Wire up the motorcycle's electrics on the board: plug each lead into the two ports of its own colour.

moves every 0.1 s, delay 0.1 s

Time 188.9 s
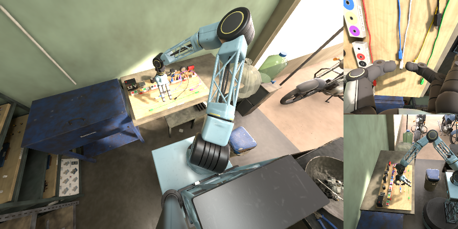C559 R476690424495600496545498411020t500478658i530625656m500521660r470625657e563556378

R500502499498500503500
R499505499496499507500t500501500m500499500
R499511499493499512500
R498516498490498517500
R498521498489498518500
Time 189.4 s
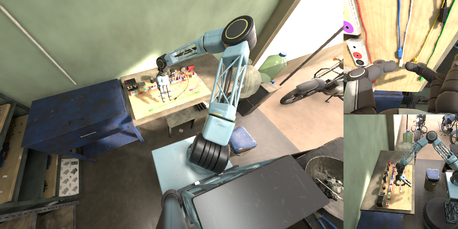C559 R475693423482598487546497411019t500478658i530625656m500520660r470625657e570563380

R498524499491499517500
R497523498494499512500
R499519499496499506500
R499512499498500503500
R499507500
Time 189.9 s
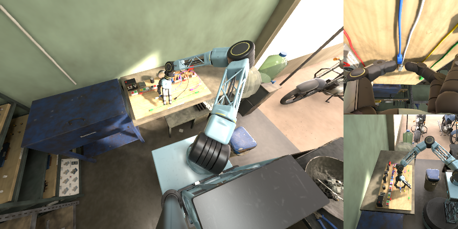C559 R474704422463589474549496413018t500478658i530625656m500520660r470625657e587588385

hold
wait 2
Rt500501500m500498500
Rt500505500m500495500
Rm500495500
Rm500495500
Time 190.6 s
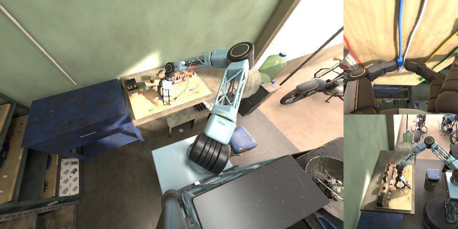C559 R474705422462589475549496413015t500479658i530625656m500518660r470625657e587590385

Rt500504500m500495500
Rm500495500
Rt500499500m500495500
Rt500500499m500498499
Rt500503498i500497502m500495497r500497503
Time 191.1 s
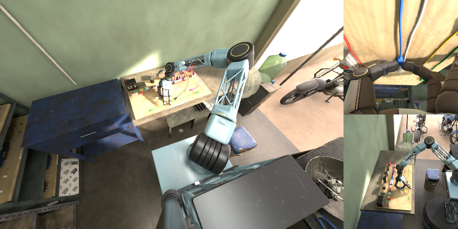C559 R474705422462589475549496413005t500484659i530625656m500512661r470625657e587590385

Ri500495504r500495505
Rt500504498i500493506m500495497r500494505
R500498501i500493506m500494497r500495504
R499495502t500505497i500492506m500493496r500495504
R497492506501502499500i500492506r500493505
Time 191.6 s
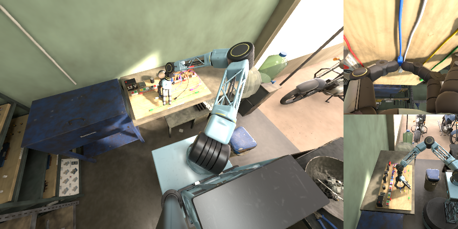C559 R474705422462589475549496413005t500483658i530620661m500511660r470619662e587590385

R496491511502503497500t500506497i500492506m500492495r500492506
R495497513502504497500t500504498i500492505m500494497r500492506
R494504514501504498500i500492505r500492505
R496507510501502498500i500493504r500494504
R498507505501501499500i500493504
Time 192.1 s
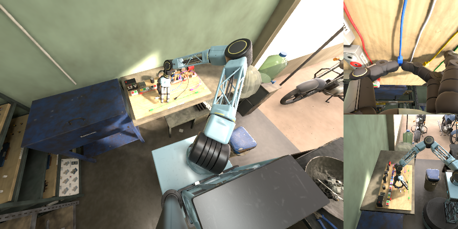C559 R472703428464591479544496410004t500483658i530607670m500511660r470609669e582587387

R500505502t500505497m500493496r500495503
Rm500492495r500496502
Rt500506497m500491495
Rt500507496i500492505m500490494r500497501
R500500500500500500500t500508496m500489494r500496502
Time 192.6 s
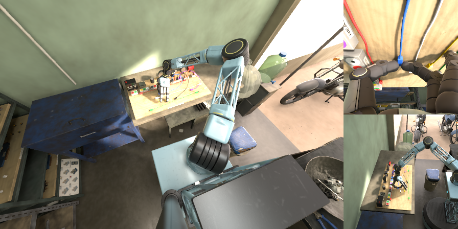C559 R471704429466591478543494410004t500483658i530609669m500511660r470602673e580587388

Rr500496502
Ri500492505r500496502
Rm500488493r500497501
hold
Ri500495503r500498501
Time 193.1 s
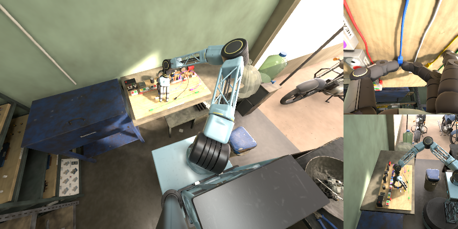C559 R471704429466591477542493410004t500484658i530606671m500511660r470596676e579587388

R500500500500500500500
hold
hold
hold
hold
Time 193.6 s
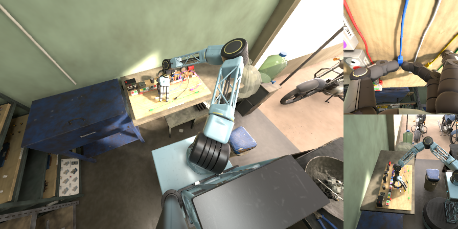C559 R471704429467591477542492410004t500484659i530604672m500511660r470595677e579587388

hold
R500500500500500500500
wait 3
Ri500498501
Rt500506496i500501499m500491494r500504498
Rt500500498i500505497m500500497r500516491
Rt500494500i500512492m500508499r500520488
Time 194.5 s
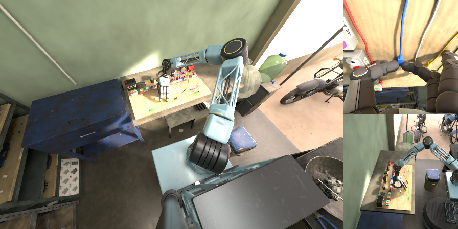C559 R471704429467591476542492410004t500484658i530604672m500511660r470595676e579587388

Rt500493500i500512492m500510500r500524484
Ri500513490
Ri500511491r500511491
Ri500508493r500504496
hold
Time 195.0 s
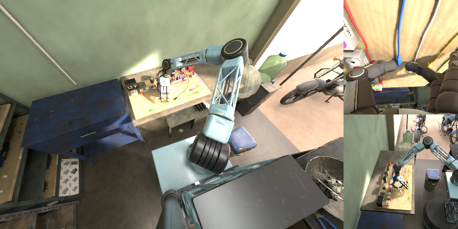C559 R471704429467591477542492410020t500477658i530620661m500521660r470623659e579587388

Ri500502498r500503497
Rr500503497
Rr500503497
Rr500503497
Rr500503497
R500503501501501502500r500503497
R500506503503503506500
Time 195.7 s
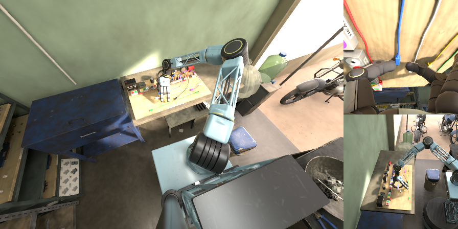C559 R471704429467591477542493410022t500476658i530624657m500521660r470620661e579587388

R500508503503503506500r500503497
R501508503501503504500r500503497
R500507502500502503500r500503497
R500507500r500503497
R500507499r500504497
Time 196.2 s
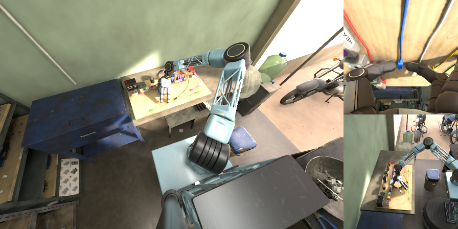C559 R471707431459589480539497408021t500477658i530628654m500521660r470617664e584591387

Ri500496504
Ri500495505
Ri500494506r500505496
Rm500499500r500505495
Rt500503501i500496504m500496500
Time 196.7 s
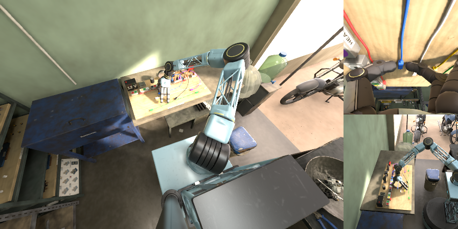C559 R471707431460589480539496408020t500478657i530628653m500521660r470621660e584592388

Rm500495500
Rt500504501m500495500
Rm500495500
Rm500495500
Rt500504500m500495500
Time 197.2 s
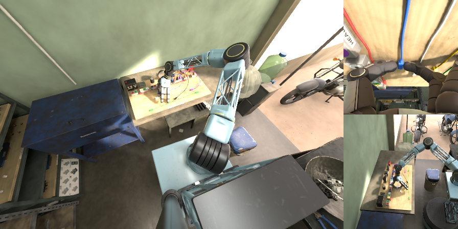C559 R471707431459589480539497408013t500479657i530629653m500515660r470624657e584592388

Rm500498500
Rm500501500
Rt500504498i500495505m500492495r500498502
Rt500510494i500492508m500481488r500495504
Rt500516490i500490509m500472480r500493506
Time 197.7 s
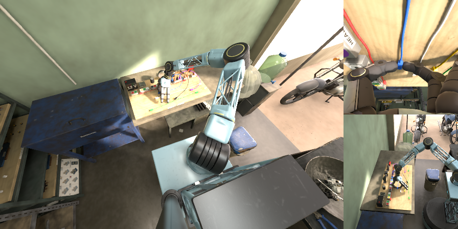C559 R471707431460589480538497408008t500481657i530629653m500512659r470624657e584592388

Rt500517490m500472480r500492506
R500502498t500517491i500491508m500473481r500492506
R500498498i500492507m500472481r500492506
R500492499t500517491r500492505
R499485500i500493506r500492505
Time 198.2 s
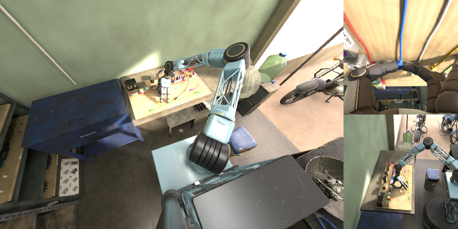C559 R471706430459589479539496408005t500482656i530623658m500511660r470611667e584591387

R500484500i500492506r500492505
R500487500t500513493i500492506m500477484r500492505
R500492500t500510495i500492506m500481488r500492505
Rt500507497i500492505m500486492r500491504
Ri500492505r500491504
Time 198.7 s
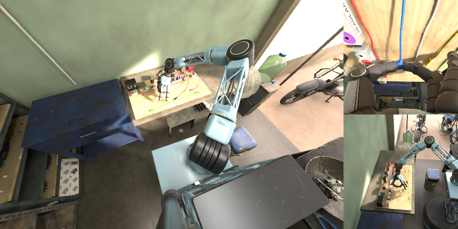C559 R471700430458589481538498408006t500482656i530613666m500511660r470601674e586587385

Ri500492505
Ri500492505r500497501
R500497500502500498500i500492505
R500493501505499497500i500491504r500501500
R501486503510497493500
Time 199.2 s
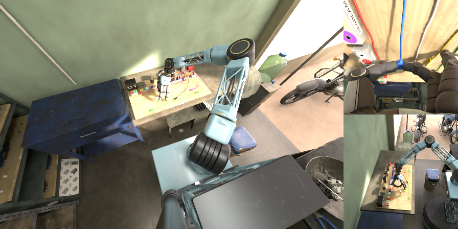C559 R471699430460590483538500408006t500482657i530601674m500511660r470593677e585586385

R503481505515495489500
R505477509518493486500t500509495i500498501m500484490e472450487
R507476513520492484500t500511494m500481488e476460488
R510478519522492482500t500513493m500478485e469459487
R512480523522491480500t500515492m500475483
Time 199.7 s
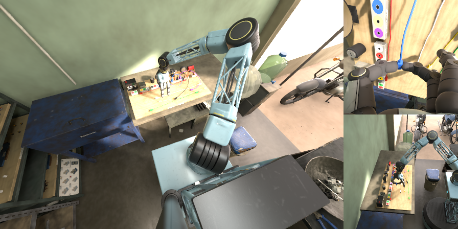C559 R475689436482598509551517416006t500482657i530595676m500511660r470595676e574565380

R513483525521491478500t500517490m500473480
R516488529521492477500m500472479
R517494530520492476500
R516499528519492474500e451497504
R514507526518493473500
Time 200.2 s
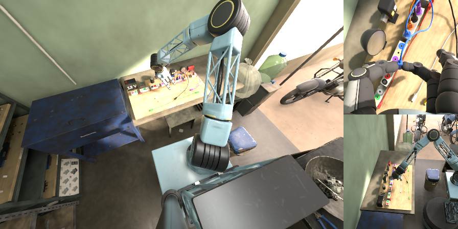C559 R484682452517588545573520434005t500483657i530595676m500511660r470594676e551547374

R512514523517495473500
R509519517515496473500
R506521512514497476500
R504519507512498481500
R502515503508499487500
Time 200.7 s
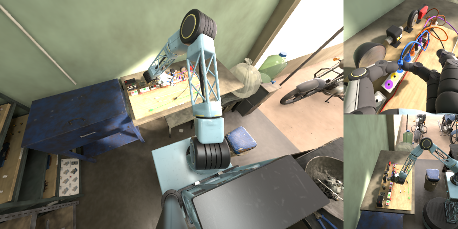C559 R490689463545558568583500445005t500483657i530595676m500511660r470594676e525557382

R501509501504500492500
R501504500t500516491i500499500m500473481
Rt500512493i500496502m500478485r500497501
R501501500501500500500t500509495i500494503m500483489r500494502
Rt500507497i500497502m500486492r500496502
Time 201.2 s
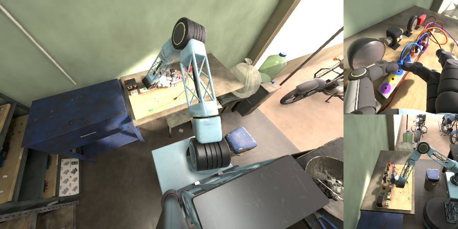C559 R490692463550549571583495445005t500483657i530593677m500511660r470593677e517564385

Ri500501500r500499500
Rr500503499
Ri500503498
R500502500
R500504499
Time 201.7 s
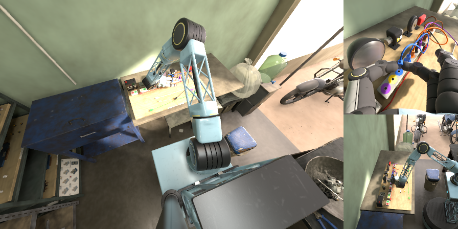C559 R490692463550549572583495445006t500482657i530592677m500511660r470593677e517565385

R500505499
R500504500
R500504500
R500504499t500508496i500501500r500501499
R500505499
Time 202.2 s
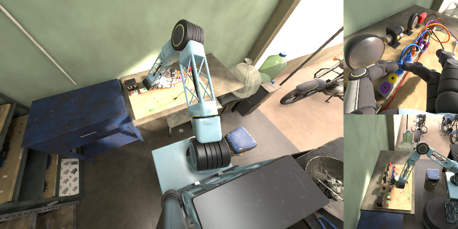C559 R490695463550549572583495445006t500482657i530593676m500511660r470593677e516566386

R500504499
R500503500
R500502501
R501502501
R501503500
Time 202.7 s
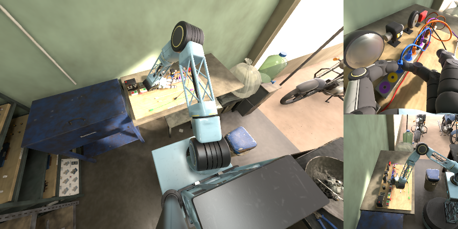C559 R490697463550549572583495445006t500482657i530595676m500511660r470594676e516568386

R500503500
R500503500
R500500500t500510494m500482489r500501500
Rt500511494m500480488
hold
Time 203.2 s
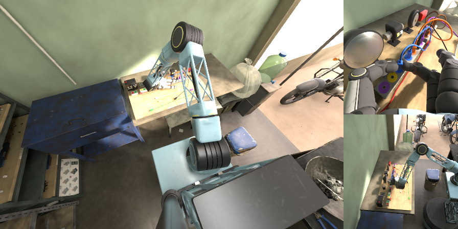C559 R490697463550549572583495445006t500482657i530595676m500511660r470595676e516568387

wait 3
Ri500499500m500481488r500499501
R500501500t500507496i500498501m500486492r500498501
R500503500i500499500
R500505500t500509495m500484490r500499500
R500507500t500511494i500501500m500481488r500501499
R500508500t500513493m500478486
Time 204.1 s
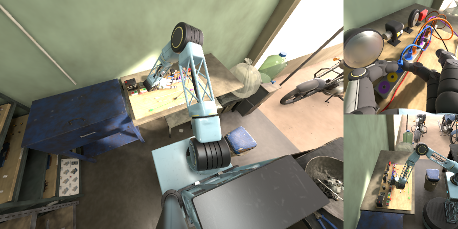C559 R490698463550549572583495445006t500482656i530593677m500511660r470593677e516569387

R500508500t500514492i500501500m500476484
R500510500t500516491m500473481
R501511501t500517491m500472480
R501512501
R501511501
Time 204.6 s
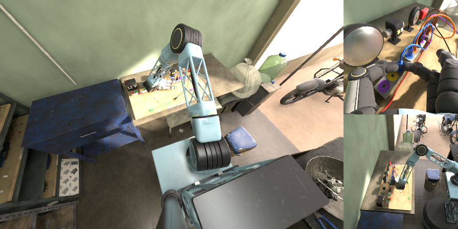C559 R490700464550549572583495445005t500483656i530594677m500511660r470595676e515570388

R501513501
R501515500
R500501501500500500500
R501501501500500501500
R501502501
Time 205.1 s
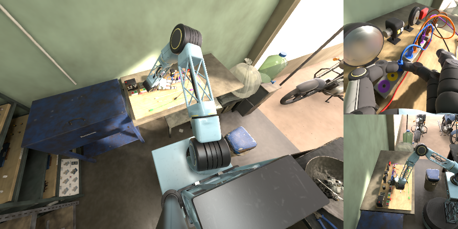C559 R490699463551549571583493445005t500483656i530594677m500511660r470594676e515570387

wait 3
R501501500
R501500500t500513493m500477485
Rt500504498m500491496
Rt500499500m500499500
Rm500501500
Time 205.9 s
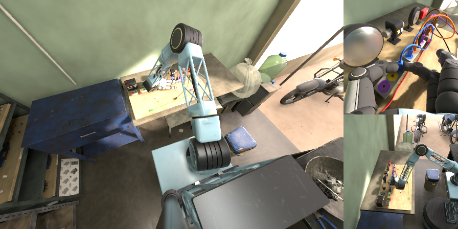C559 R490699463550549571583494445005t500483657i530594677m500511660r470595676e515570387

Rt500499500
Rm500500499
Rt500497500i500502499m500503500r500502499
Rt500496500m500504500r500503499
Rt500495500m500504500
Rt500498500
R500499500t500501500m500500499r500501499
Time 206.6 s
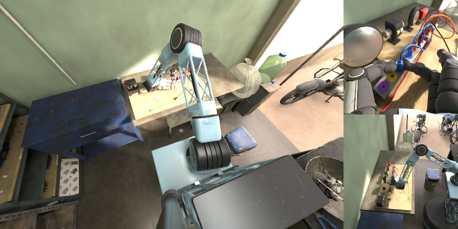C559 R490699463550549571583494445015t500478657i530596676m500516661r470597675e515570387

R499497499
R499494498i500507497m500502500r500507496
R498489496i500517491m500503500r500514492
R497485494499500501500t500500501i500520488r500515491
R496482492497501505500t500499501i500518487m500503500r500518489
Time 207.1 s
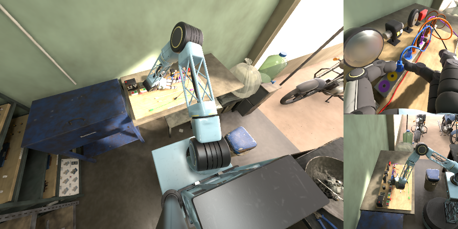C559 R490697462550549571583495445017t500478657i530603673m500518660r470603672e515568386

R497482489495503508500i500513490r500514490
R497485483492505513500i500509493m500501500r500510492
R494489475489507518500i500505495r500504496
R493492466488509521500i500502498
R491495458486510522500i500503498r500505496e539478488
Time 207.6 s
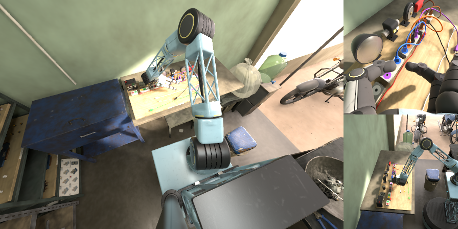C559 R487689454544566562579504439020t500478658i530623659m500521660r470619662e525555380

R489498451485511522500r500505496e538482489
R489500448485512520500i500503497r500505496e535486489
R488501447484512519500
R488502449483512519500
R490502453482513518500
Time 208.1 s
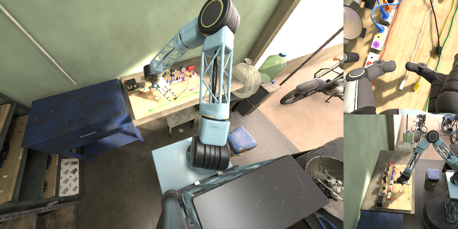C559 R481688427523591535561514422020t500478658i530625657m500521660r470624658e543546374

R492503458481514517500r500502498
R494503468482513515500
R496502479484510513500e541521508
R498502488488507510500e533521508
R500502495492505506500e522516505
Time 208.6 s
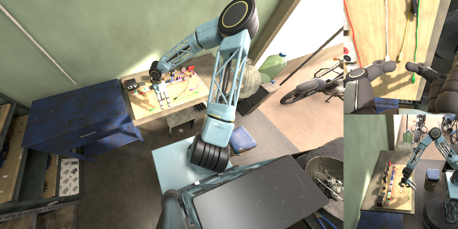C559 R475690406500600503538503407020t500477658i530625657m500521660r470623659e562550374

hold
hold
hold
R500502500498501504500
R499505500497502507500
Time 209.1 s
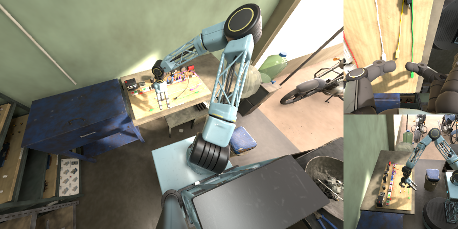C559 R475690405494600496533498406020t500477658i530625657m500521660r470623659e567553375

R500511502496503513500
R499517503495503518500
R500523503494504519500
R499526503494504519500e543550506
R498526502496503514500
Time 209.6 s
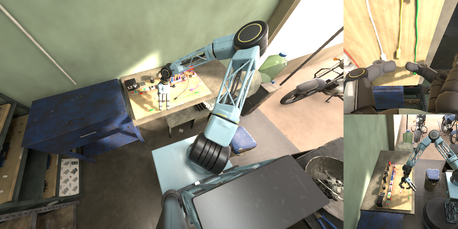C559 R474697405470595489529498404020t500477658i530625657m500521660r470623659e585569377

R500522501498502508500
R500517500
R500512500500500501500
R500507499
R501506499t500499501
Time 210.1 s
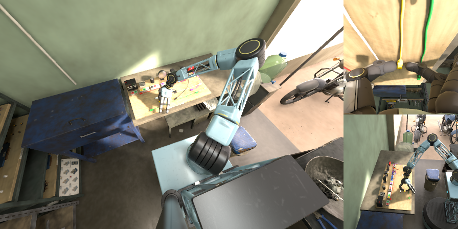C559 R473707406456589487526498403020t500478657i530625657m500521660r470623659e594583380

R501506499499500500500
Rr500502498
Rt500502500i500497503m500496499r500500499
Rt500504499i500493506m500492497r500497503
Rt500508497i500493506m500487494r500494505
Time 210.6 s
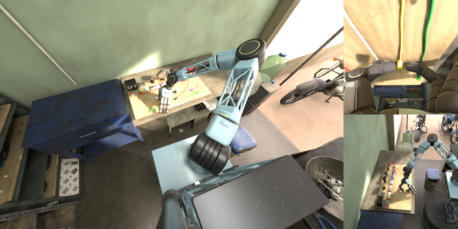C559 R473708406456589487526499403020t500477656i530624657m500521659r470622660e594584380

R501505499t500513495i500492506m500480489r500495504
Rt500517493i500492506m500478487r500493505
Rt500517493i500492506m500479488r500493505
Ri500492505r500493505
R501500497t500517492i500492505m500478486r500492505
